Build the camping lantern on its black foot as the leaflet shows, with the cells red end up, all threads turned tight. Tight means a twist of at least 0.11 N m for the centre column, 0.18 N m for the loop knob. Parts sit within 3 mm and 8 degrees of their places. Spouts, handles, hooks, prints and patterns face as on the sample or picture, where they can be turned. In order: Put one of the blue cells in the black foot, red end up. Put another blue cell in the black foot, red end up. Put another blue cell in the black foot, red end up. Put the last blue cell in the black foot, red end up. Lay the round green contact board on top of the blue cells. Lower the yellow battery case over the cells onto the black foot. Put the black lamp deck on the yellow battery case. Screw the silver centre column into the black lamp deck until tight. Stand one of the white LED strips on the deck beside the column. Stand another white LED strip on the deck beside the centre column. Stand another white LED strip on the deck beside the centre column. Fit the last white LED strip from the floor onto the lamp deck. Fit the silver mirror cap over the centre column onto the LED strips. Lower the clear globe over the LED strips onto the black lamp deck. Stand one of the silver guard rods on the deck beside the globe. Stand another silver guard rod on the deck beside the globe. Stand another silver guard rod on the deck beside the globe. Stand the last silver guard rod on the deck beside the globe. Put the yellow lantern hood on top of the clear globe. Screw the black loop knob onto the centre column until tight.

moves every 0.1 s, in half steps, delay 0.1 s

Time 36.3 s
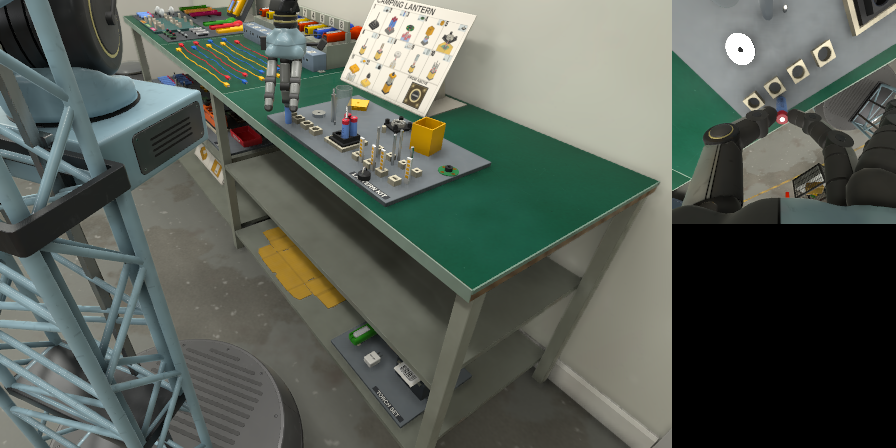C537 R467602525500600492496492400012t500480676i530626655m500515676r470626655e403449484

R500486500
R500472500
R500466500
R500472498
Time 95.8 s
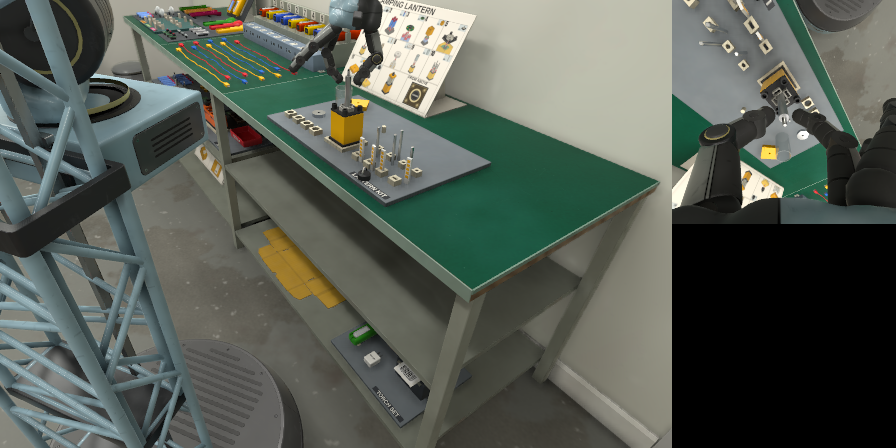C537 R506576496493600499403493477022t500476676i530624657m500521678r470625657e482430415

R498500502500390500500
R500500500500388500500
R500500500500390500500
R500502500500408500500e551536469
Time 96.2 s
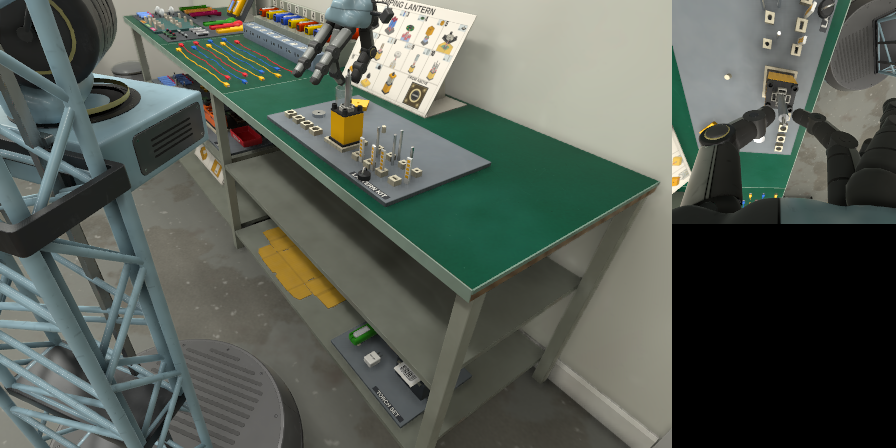C537 R506576496495600495441493420022t500476676i530624657m500522678r470625657e490435411

R500500500500432500500e567550456
R500500500500462500500e552542465
R500500500500486500500
hold
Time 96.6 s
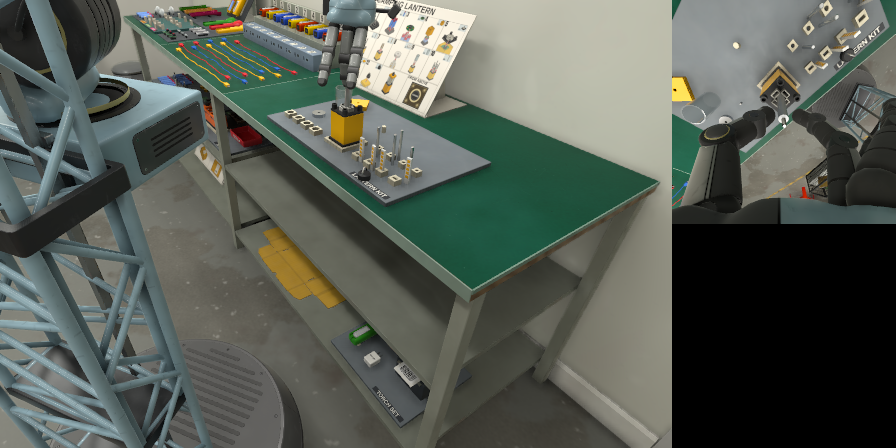C537 R506576495498600493479493402022t500476676i530624657m500522678r470625657e499442405

hold
R500502500500500500500t500501500m500499500e506506497
Rt500504500m500495500e511510493
hold
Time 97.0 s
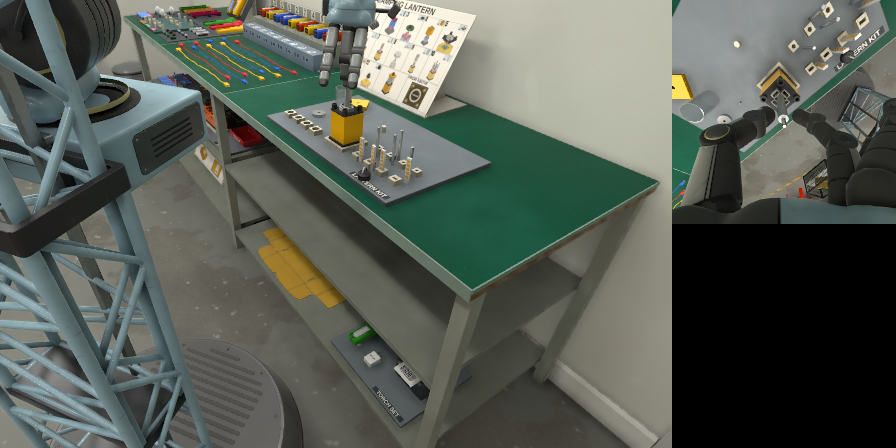C537 R506576496498600493479493402022t500476676i530624657m500521678r470625657e500443404

Rt500504500m500495500
Rt500504500m500495500
Rt500504500m500495500
Rt500504500m500499500
Rt500504498i500499501m500492496
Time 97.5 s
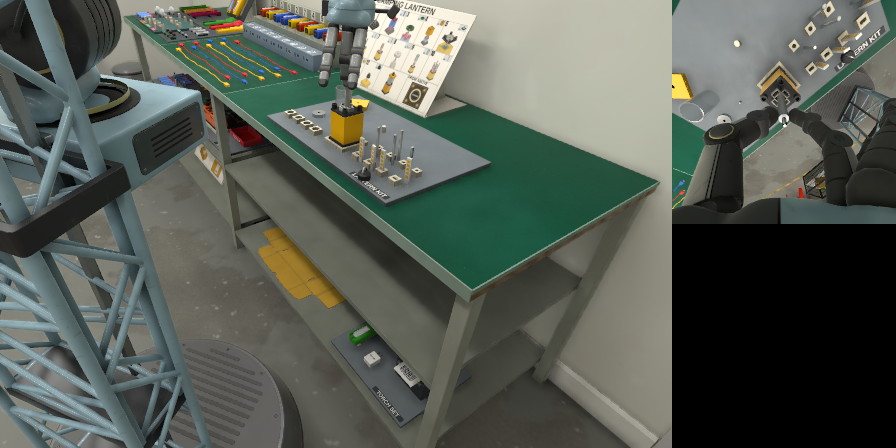C537 R506576496498600493479493402011t500481676i530624657m500515679r470625657e500443404

Rt500514494i500496504m500477489r500496503
R500500500500504500500t500523488i500493506m500464479r500492506e506504497
R500500500500524500500t500525487i500492506m500462477r500490508e507506495
R500500500500548500500i500492506m500462478r500493506e487488507
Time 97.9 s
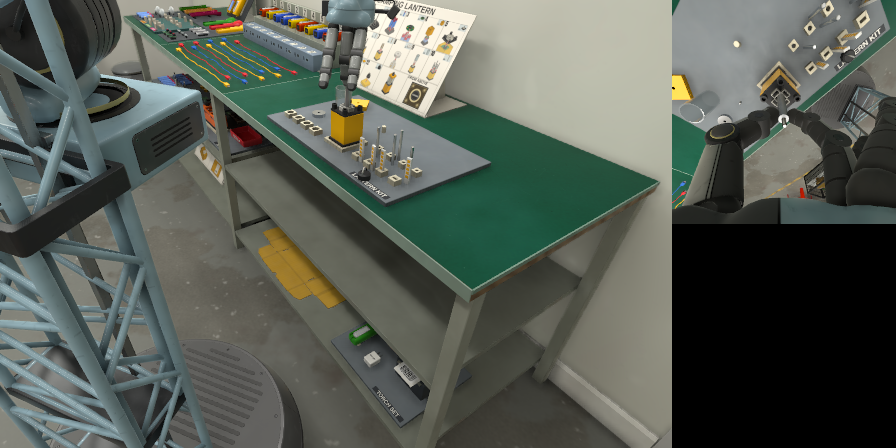C537 R506577496498600493473493404007t500483675i530618662m500513677r470614666e501444404

R500498500500576500500i500492506r500496503
R500498500500596500500i500492505r500498501
R500498500500604500500i500492505r500498501
R500498498500606500500i500492505r500498501
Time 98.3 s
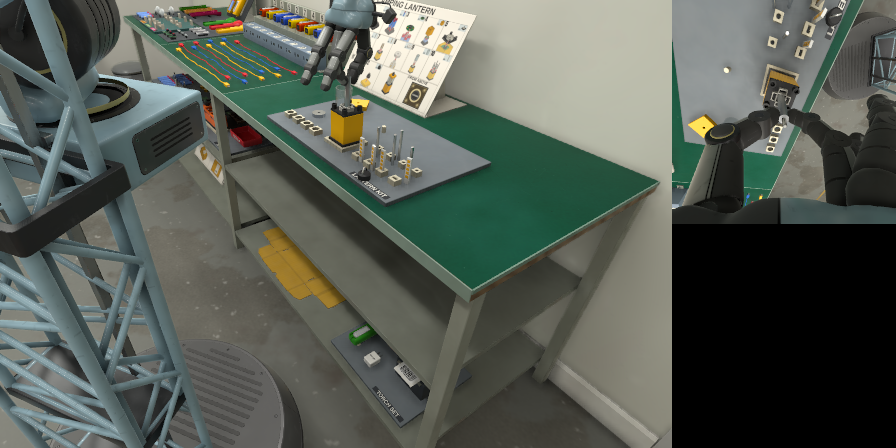C537 R506577496494600496422493438007t500483675i530608669m500513677r470609670e494438407

R500498500500606500500i500492505r500495503
R500498500500606500500i500492505r500494503
R500498500500606500500i500491504
R500498498500606500500i500494503r500496502
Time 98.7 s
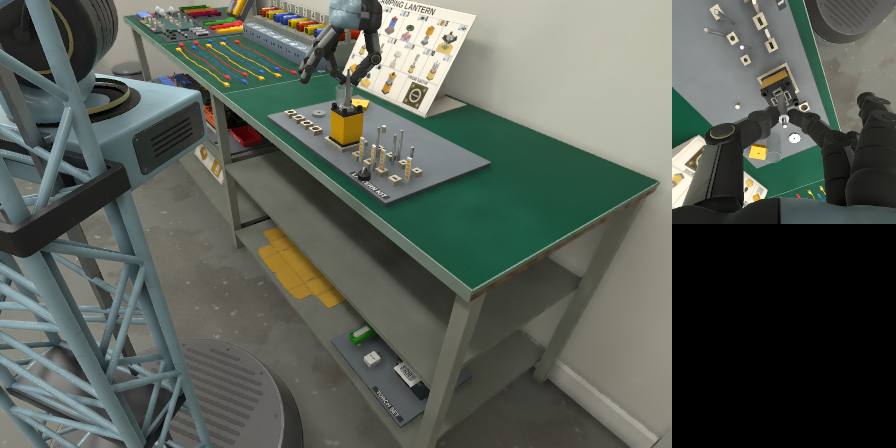C537 R506577496492600501401492510007t500483675i530599674m500513677r470603673e486432411

R500498498500606500500i500495502r500495503
R500498500500604500500
R498498500500602500500
R498498500500600500500
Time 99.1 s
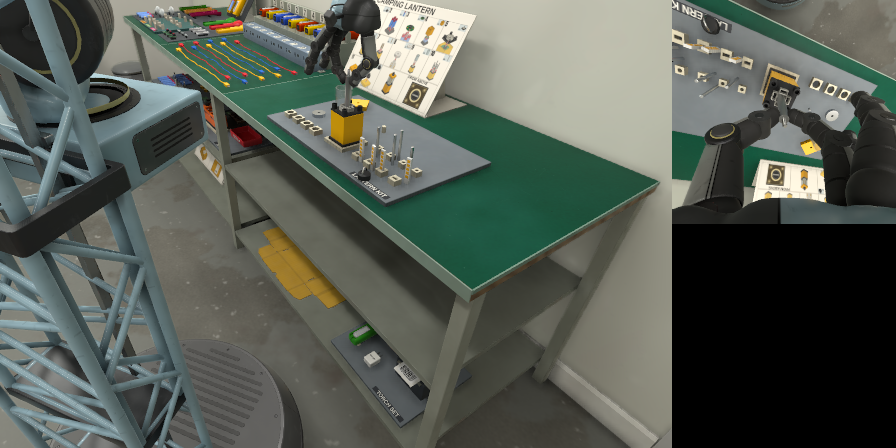C537 R506577496495600507434492575007t500483675i530595676m500513677r470598675e476426416

R500498500500598500500
R500498500500596500500
R498498500498594500500
R498498500498594500500
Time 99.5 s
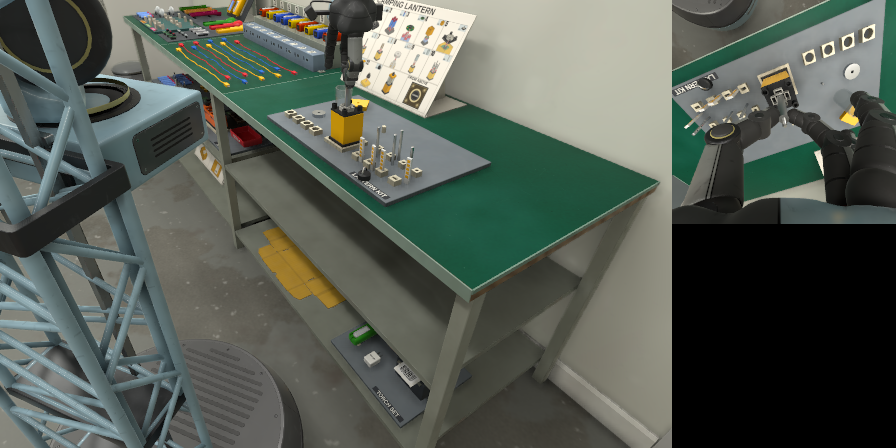C537 R506577496499600508498492600007t500483675i530595676m500513677r470598676e466423423

R498498500500594500500
R500498500500594498500
R500498500500592500500e461494532
R498498502498592500500
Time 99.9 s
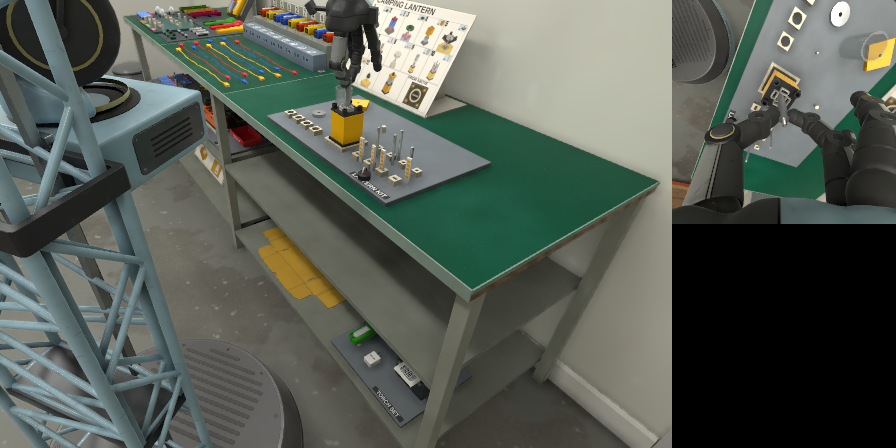C537 R506577496504600507560492579007t500483675i530595676m500513677r470598676e458421430

R500498500498594500500
R498498500500594500500
R498498500500594498500
R500498500498594500500
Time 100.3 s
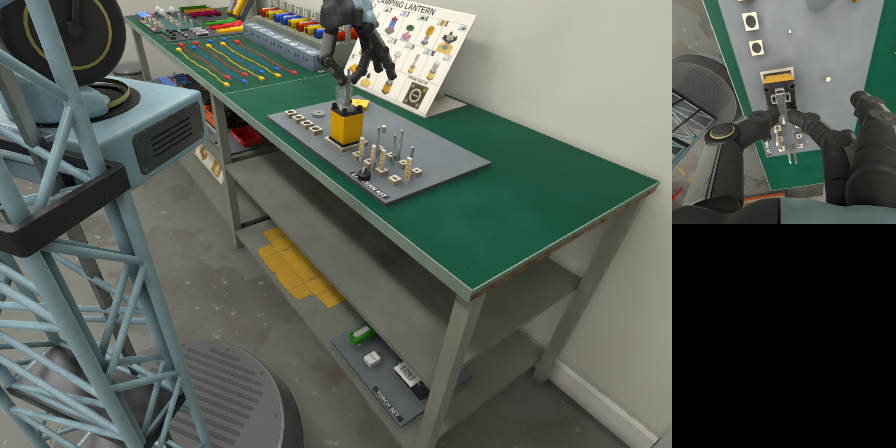C537 R506577496507600503597492524007t500483675i530595676m500513677r470598676e450421437

R500500502498596500500e472508535
R500500500500598500500
R500498498500598500500
R498498502500600500500
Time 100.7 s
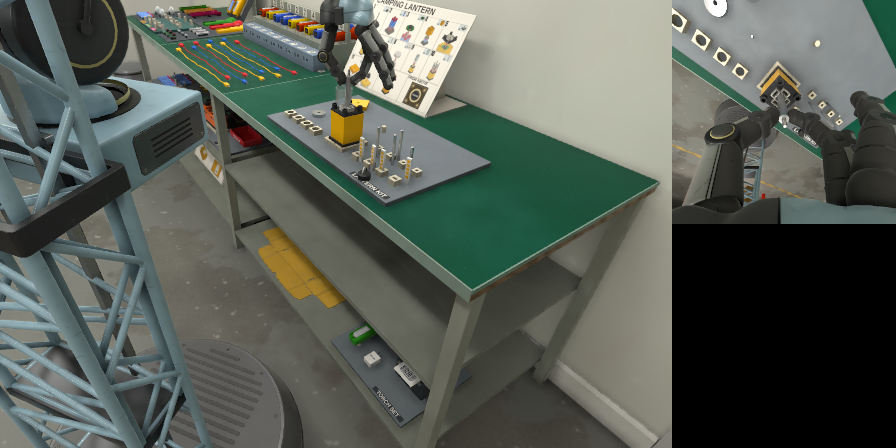C537 R506577495507600497590493456007t500483675i530595676m500513677r470598676e444423444

R500500502498604500500
R500498500498606500500
R500498500500606500500
R500500500500606500500
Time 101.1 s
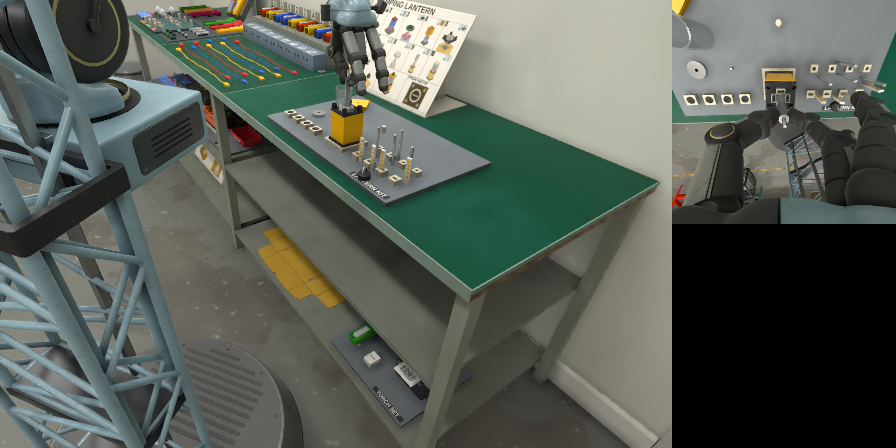C537 R506577496503600493536493407007t500483675i530595676m500513677r470598676e438426452

R502500500500606500500
R502498500498608500500
R500498500498610500500
R500498500500612500500e483514526
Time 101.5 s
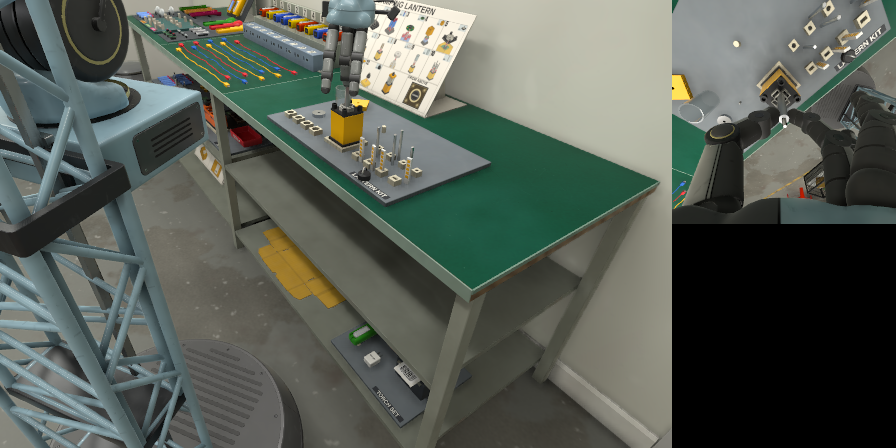C537 R506577496497600493460492409007t500483675i530595676m500513677r470598676e434430460

R500500500500606500500
R500500498500586500500e464524541
R500498500500560500500e453532552
R498498502500530500500
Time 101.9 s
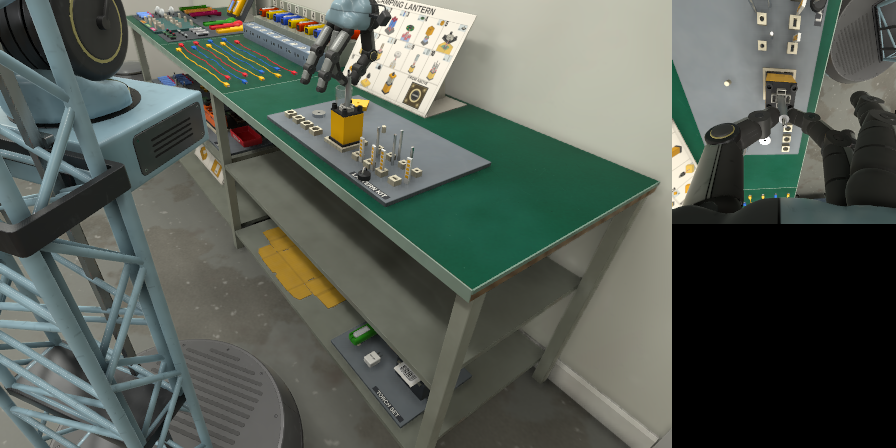C537 R506577496493600496414492450007t500483675i530595676m500513677r470598676e427434467

hold
hold
hold
R500498500
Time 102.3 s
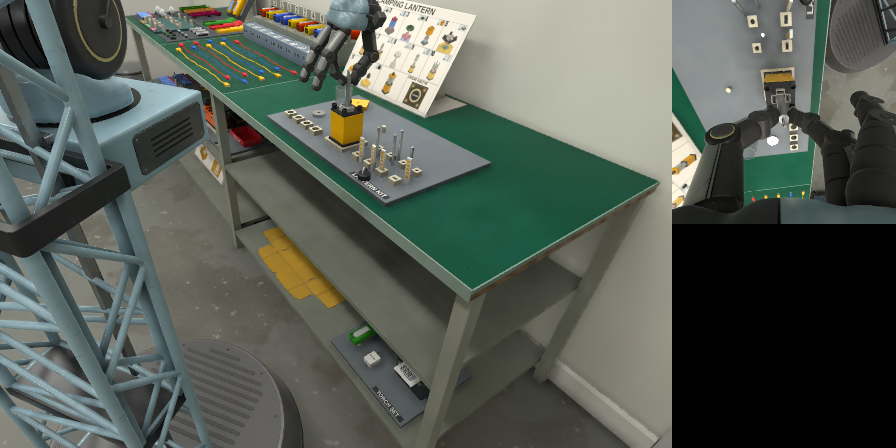C537 R506577496493600497412492453007t500483675i530595676m500513677r470598676e426435469

hold
hold
R500496500
hold
hold
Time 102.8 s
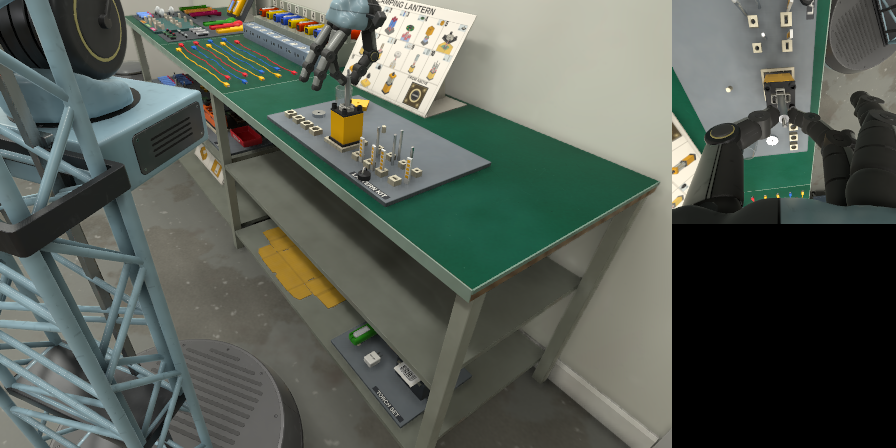C537 R506577496493600497412492453007t500483675i530595676m500513677r470598676e426435469

hold
Rt500516493m500474488
Rt500504499m500493498e489506509
Rt500499500m500500501
Rm500500499
R500498498t500500499m500500499
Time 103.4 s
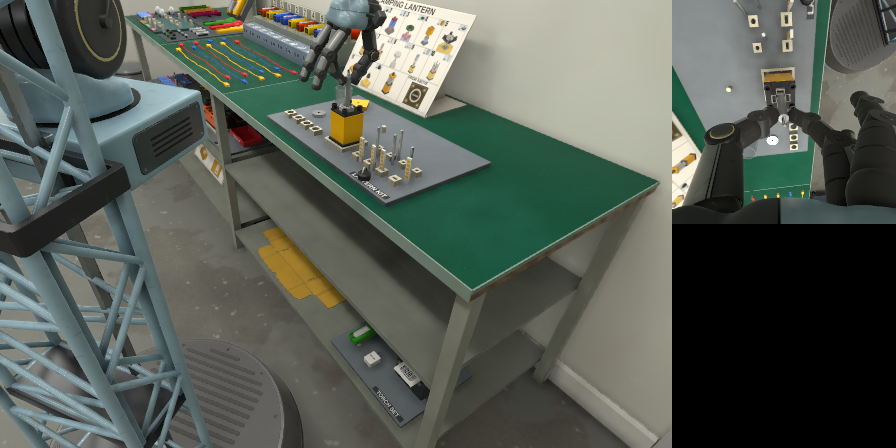C537 R506577496493600497412492453011t500481675i530595676m500515678r470598676e425436470

Rt500500499m500500499
Rt500497499m500503499
hold
Rt500497500
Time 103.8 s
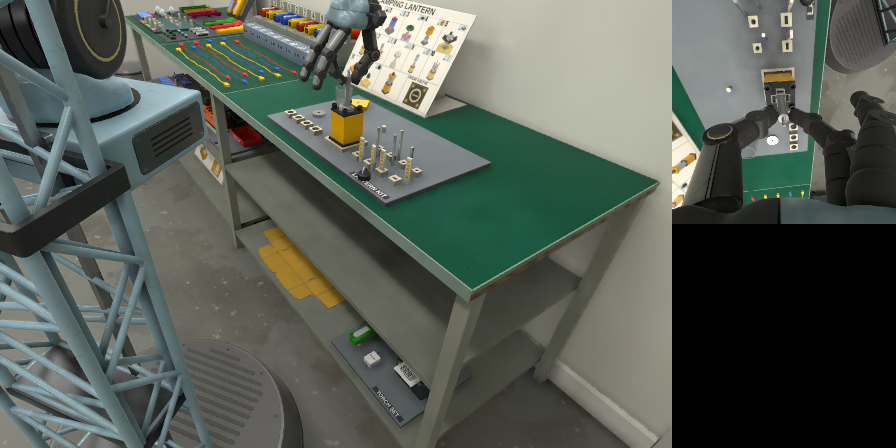C537 R506577495493600497412492453015t500479674i530595676m500517677r470598676e425436470

Ri500511494m500503501r500510494
Rt500499501i500517491m500503501r500515491e493504505
Rt500499501i500517491r500516490
Rt500499501i500516490r500515490e489508511
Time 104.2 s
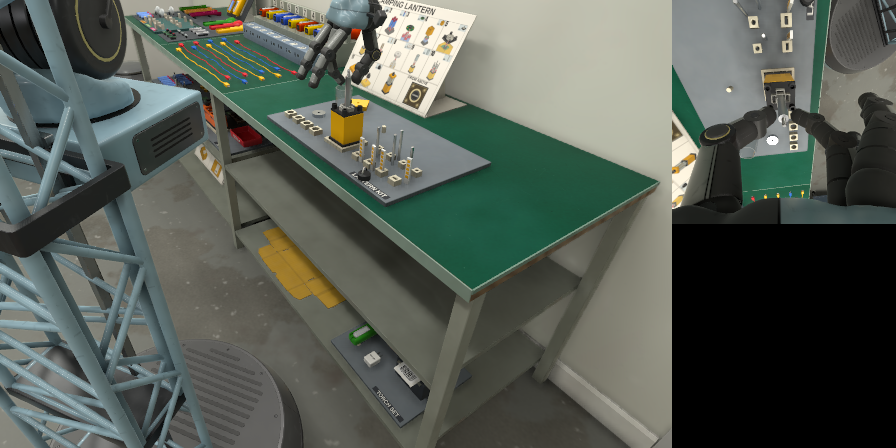C537 R506577496493600497412492453020t500477675i530611668m500520678r470612667e424436470

Ri500514489r500512491
R500498500500494500500i500511491m500501500r500510492
R500500500500472500500
R500500500500446500500r500503497e518484478
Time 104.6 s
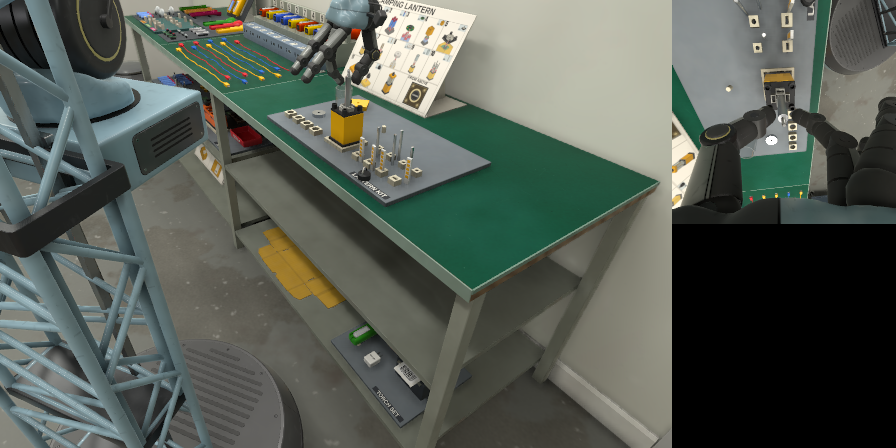C537 R506577495493600496416492446021t500476676i530623658m500521678r470623658e424437471

R500500500500418500500
R502498500500398500500i500501499
R500498500500390498500r500504497
R500500500500390498500
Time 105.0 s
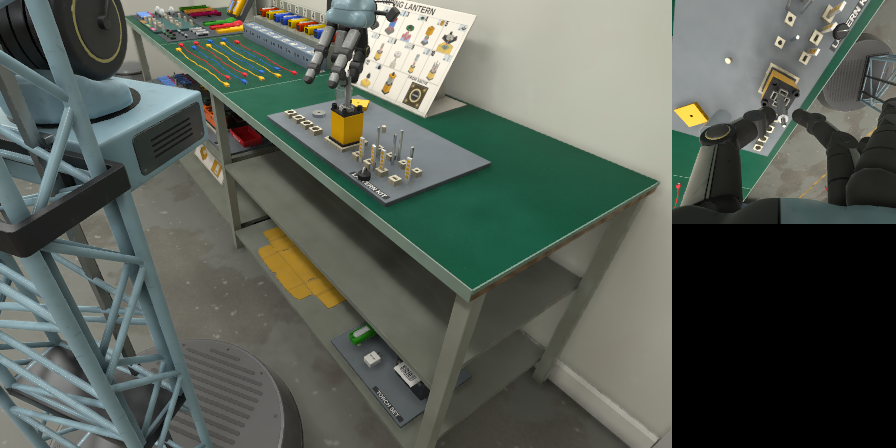C537 R506577496497600493468492406022t500476676i530624657m500521678r470622660e428432464

R498500500500390500500r500503497
R498500500500392500500
R500498500500394500500
R500498498500394500500
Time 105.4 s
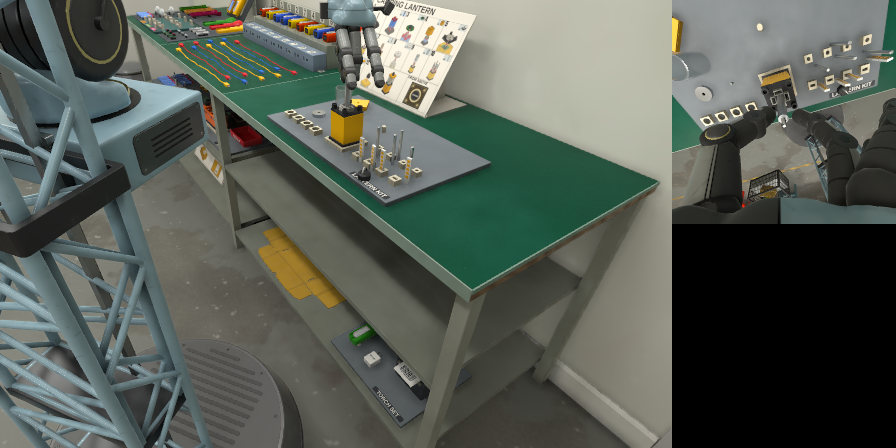C537 R506577496504600493544492410022t500476676i530625657m500521678r470625657e433427457

R500498500500396500500
R498500500500398500500
R498500498500400500500
R500500498502400502500
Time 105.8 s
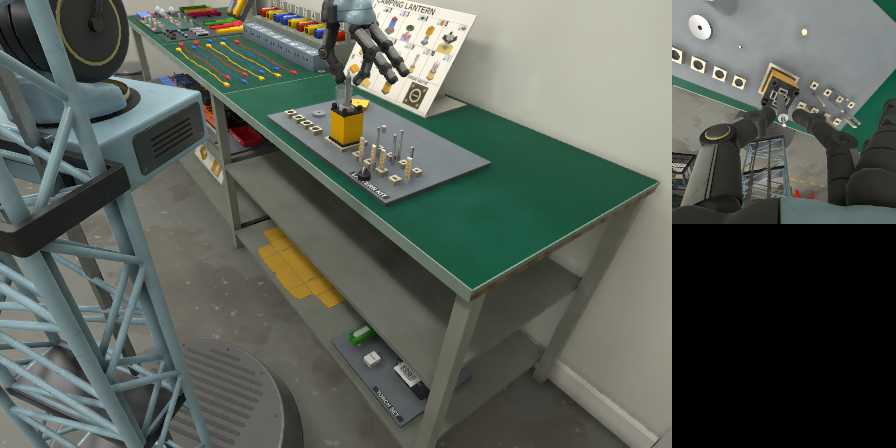C537 R506577496508600497593492464022t500476676i530625657m500521678r470625657e438423449

R500500498502402502500
R500500498500404500500
R500498500500406500500
R500498500500408500500
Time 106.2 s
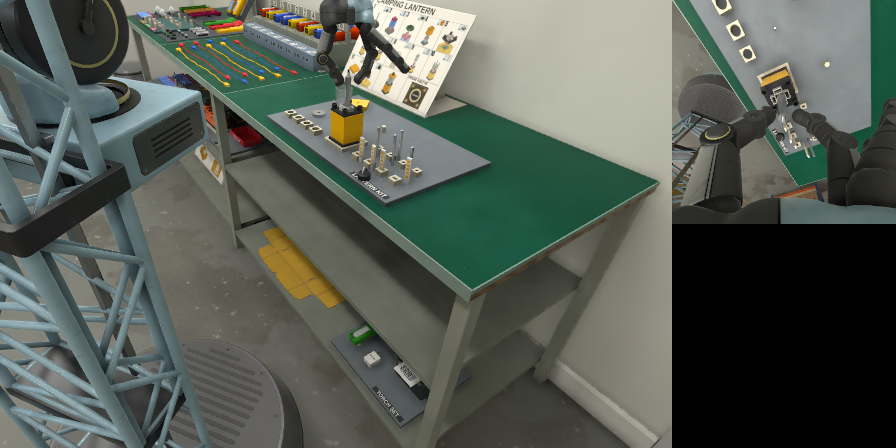C537 R506577496508600503594492532022t500476676i530625657m500521678r470625657e445421440

R502500498500408500500
R500500498502406500500
R500500500502406502500
R502500498500408502500e548502461
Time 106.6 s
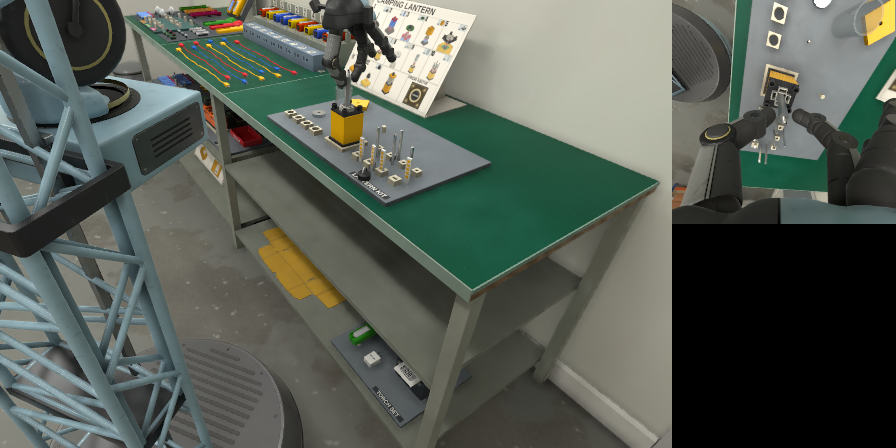C537 R506577496505600507554491584022t500476676i530625657m500521678r470625657e453420433

R502500500500408500500
R500500500500406500500
R500500500500406502500
R500500500500406502500
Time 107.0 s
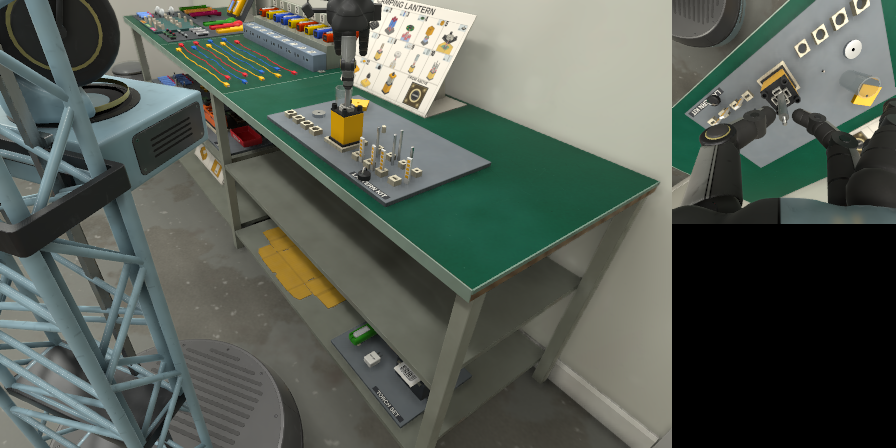C537 R506577496500600508490492599022t500476676i530625657m500521678r470625657e462422426

R502500500502404500500
R500500500502402500500
R500500500500400500500
R500502500500398500500
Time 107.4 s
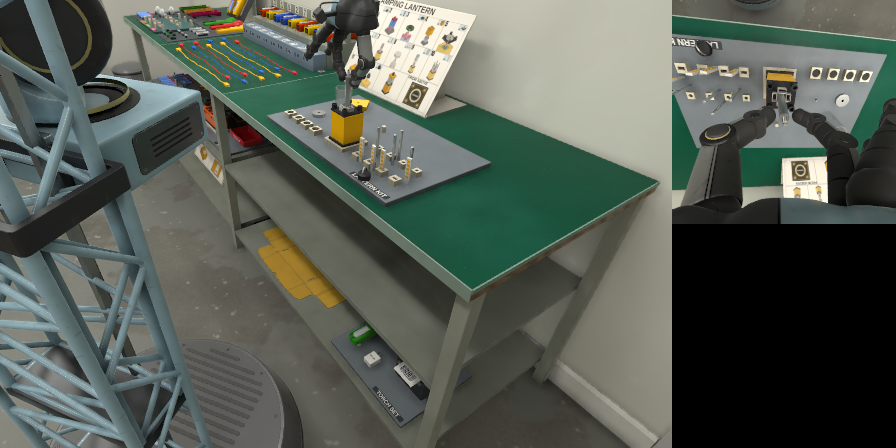C537 R506577496495600506428492569022t500476676i530625657m500521678r470625657e471424421

R502500500500396500500
R500500500500396500500
R500500502500394500500
R500500502500390500500
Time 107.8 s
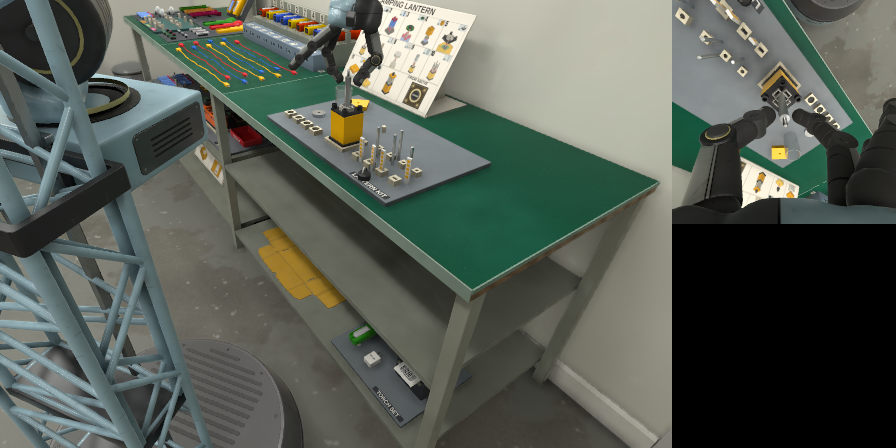C537 R506577496493600501400493501022t500476676i530625657m500521678r470625657e480429416

R500500500500388500500
R500502500498388500500
R498500502500390500500
R500500502500390500500e538526478
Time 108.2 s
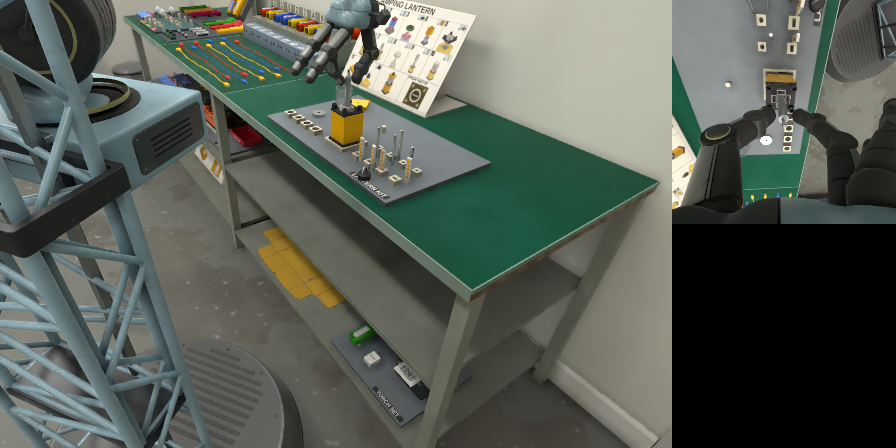C537 R506577496495600495430493428022t500476676i530625657m500521678r470625657e487433413

R500500500500404500500e552536467
R500502500500426500500e565550456
R500500500500456500500e552542463
R500500498500482500500
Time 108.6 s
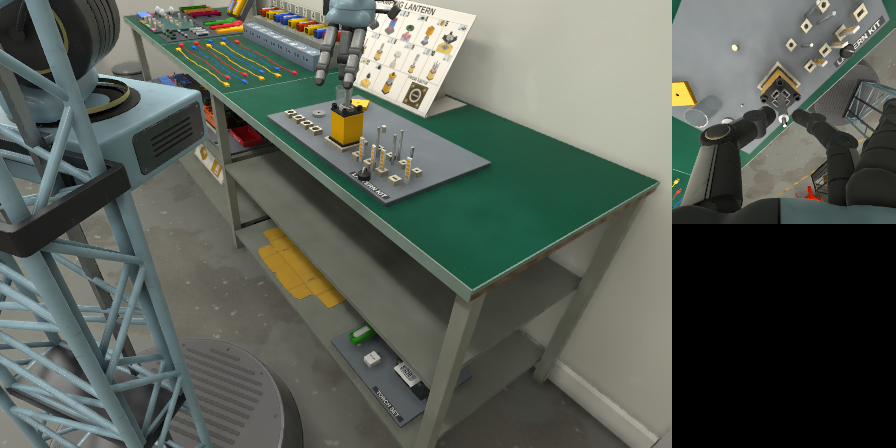C537 R506577496498600493478493403022t500476676i530625657m500521678r470625657e499442405

hold
hold
R500500500
hold
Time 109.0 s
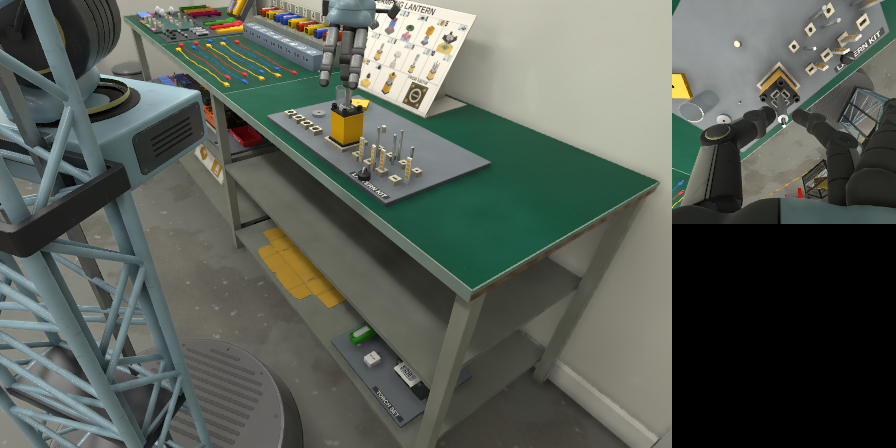C537 R506576495498600493480493402022t500476676i530625657m500521678r470625657e499442405

R498500502
R498500502
hold
hold
R498502500e508508497
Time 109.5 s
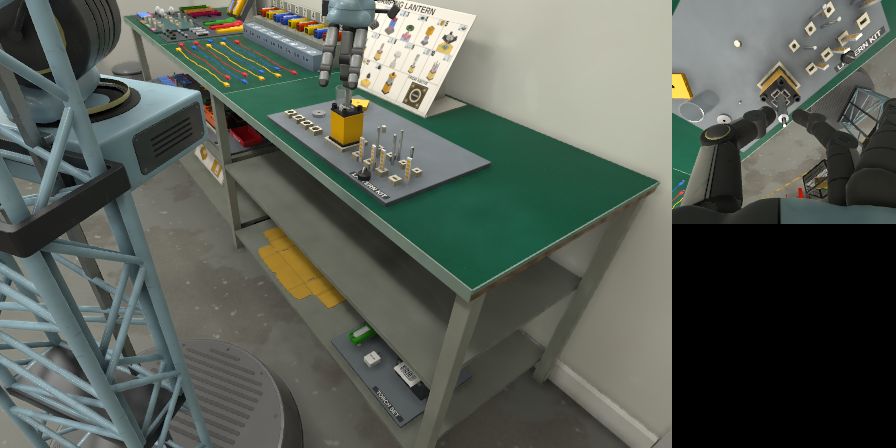C537 R506576496498600493480493402022t500476676i530625657m500521678r470625657e499442405

Rt500504500m500496500e513512493
R500502500
Rt500504500m500496500
Rt500504500m500496500
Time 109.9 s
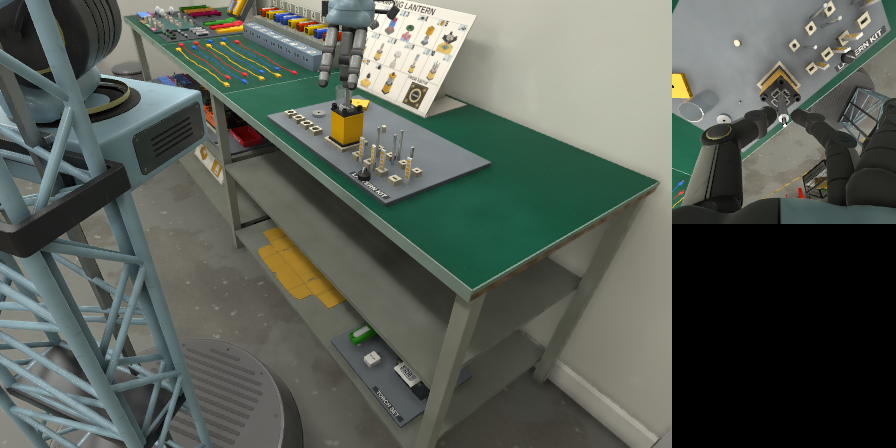C537 R506577496498600493480493402015t500480676i530625657m500518678r470625657e501444404

Rt500504500m500496500
Rt500505500m500496500
Rt500501500m500499500
Rt500509496i500497503m500485494r500496503
R500500500500504500500t500519491i500493506m500471485r500493506e504506496
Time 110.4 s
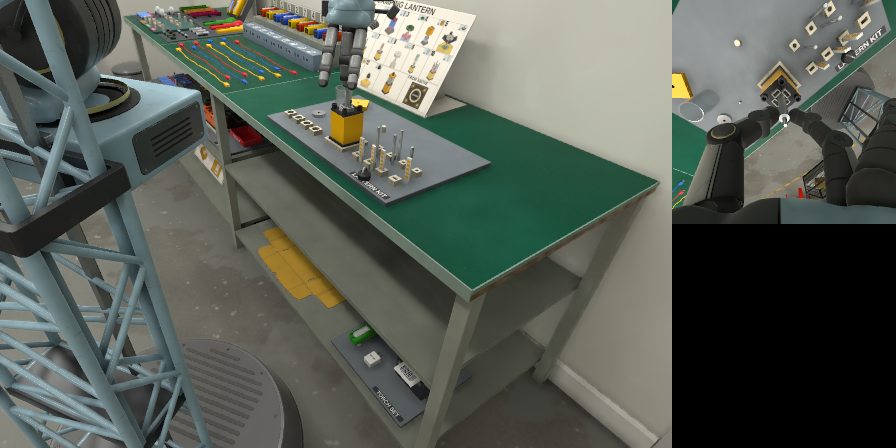C537 R506577496498600493480493402010t500482676i530624657m500515678r470624657e501444404

R500500500500522500500t500526486i500493506m500461477r500493506e507508495
R500500500500548500500t500525487i500492506r500492506e489488507
R500498500500576500500t500526487i500492506r500492506
R500498500500596500500t500525488i500492506r500492506
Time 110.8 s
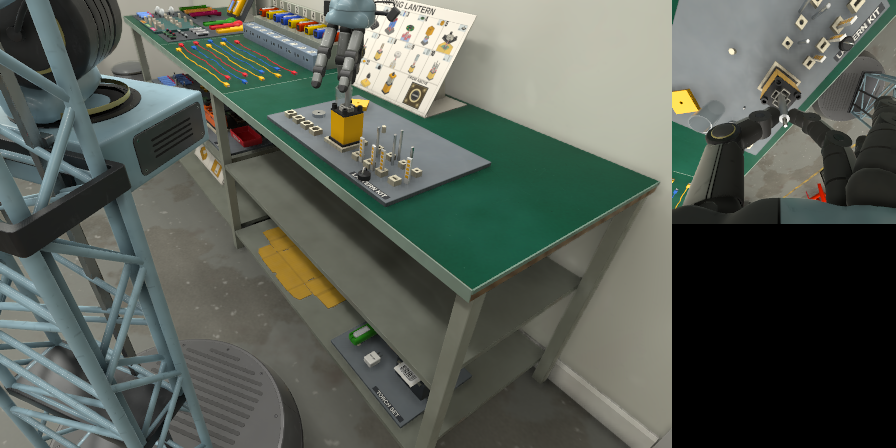C537 R506577496496600494450493414007t500484675i530615665m500514677r470615665e499442405

R500498500500604500500i500492505r500492505
R500498498500606500500i500492505m500462478r500492505
R500498500500606500500i500492505r500492505
R500498498500606500500i500492505r500492505
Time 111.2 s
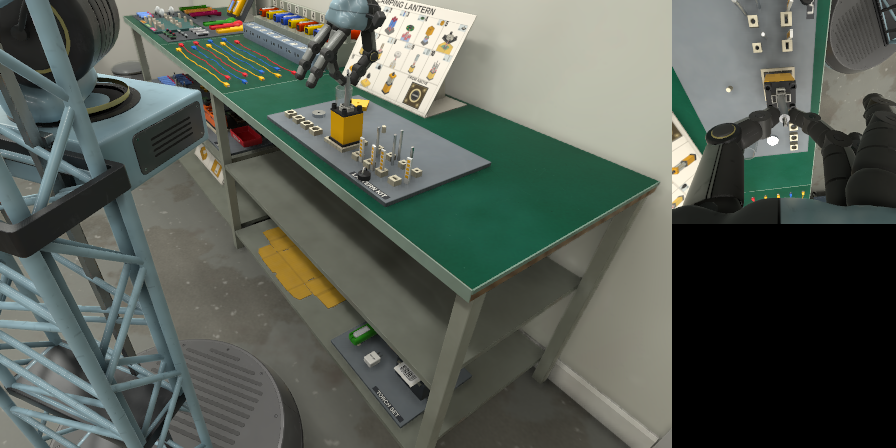C537 R506577496493600498404492471007t500484675i530606671m500514677r470606671e491435409

R500498498500606500500i500492504r500492504
R498498500500606500500
R498498500500606500500r500496502
R500498500500604500500i500496502r500496502
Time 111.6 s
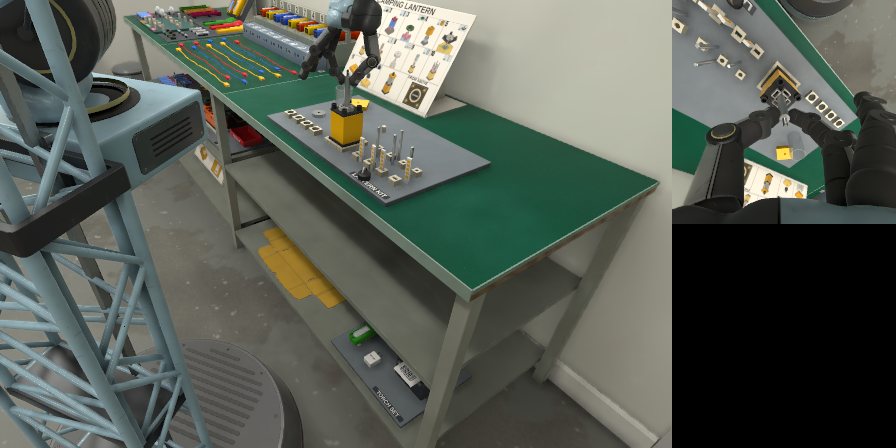C537 R506577496493600504411492545007t500484675i530598675m500514677r470598675e481429414

R500498498500602500500
R498498500500600500500
R498498500500598500500
R498498500500596500500
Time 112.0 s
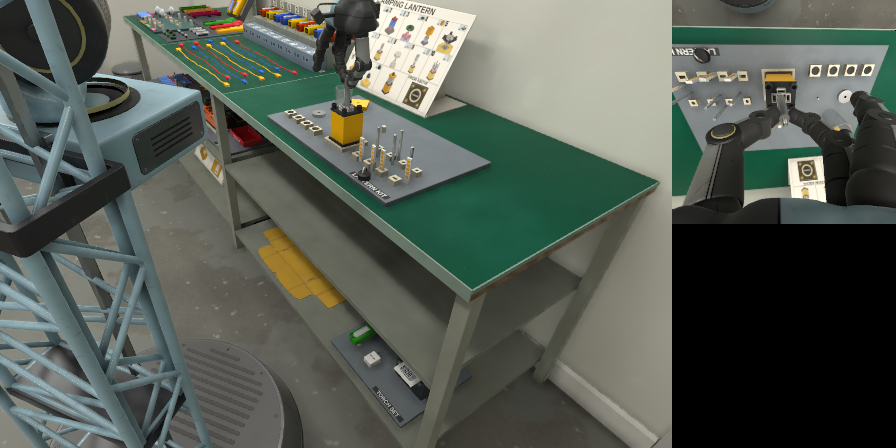C537 R506577496497600508464491593007t500484675i530595677m500514677r470595676e471424419

R500498500500596500500
R500498500500594500500
R500498500500594500500
R498498500498594500500e459494532
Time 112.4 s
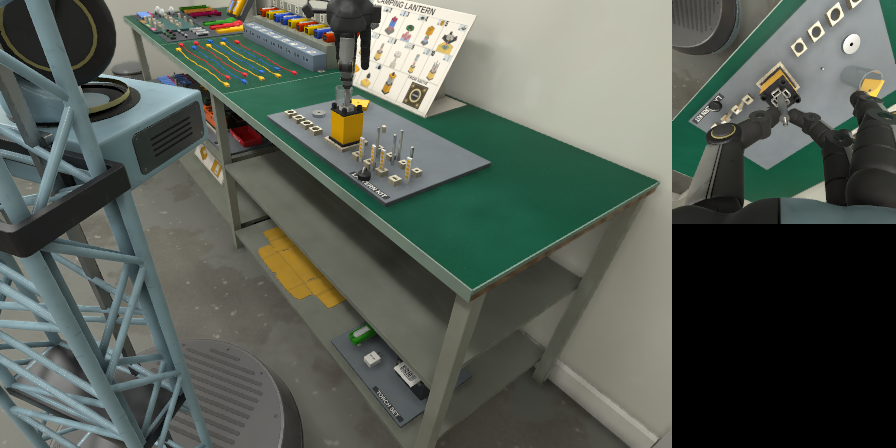C537 R506577496502600508531491595007t500484675i530595677m500514677r470595677e462421426

R498498500498594500500
R498500500500592500500
R498500500500592498500
R500498500500594500500
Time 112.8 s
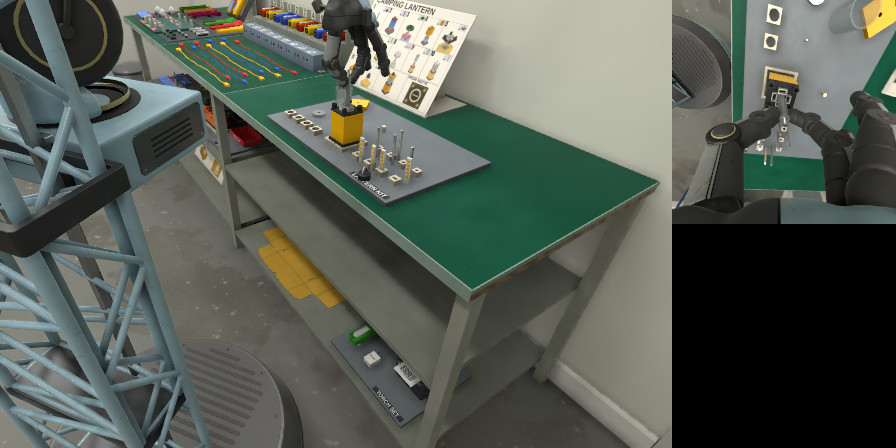C537 R506577496506600505583492555007t500484675i530595677m500514677r470595677e454421433

R500498502500594500500
R500498502498594500500
R498498502498596500500
R500500502500598500500
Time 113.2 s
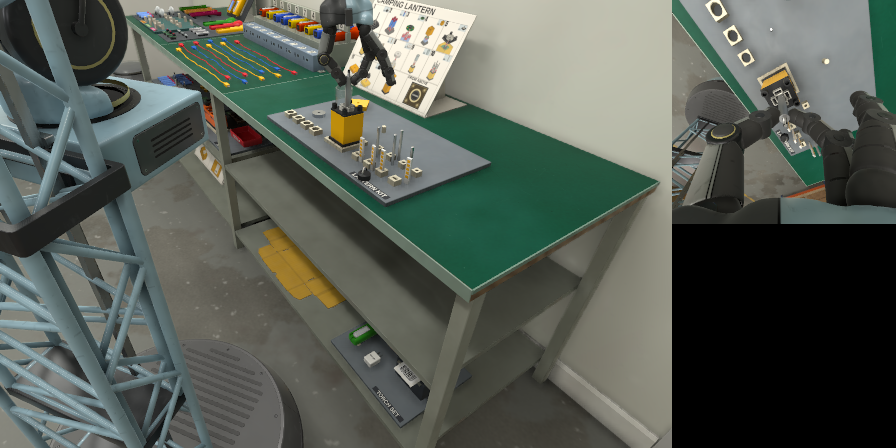C537 R506577496508600500599492491007t500484675i530595677m500514677r470595677e447422441

R500500500500600500500
R500498500498600500500
R500498500498602500500
R500498500500604498500e478512534
